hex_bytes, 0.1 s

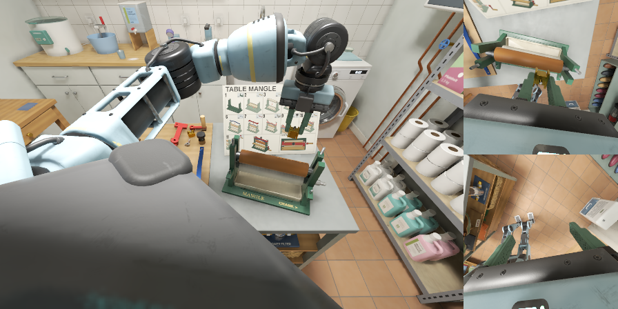R 413 247 -151, -1 100 -1, 71 0 -70, 110. L 176 297 391, -1 100 -1, 95 0 -32, 27. Base. Head 45 46. Camera 575, 0 72 70, 100 0 0

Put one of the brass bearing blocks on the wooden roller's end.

8008008008008008000007E59198048037F97E6D91800800800800800
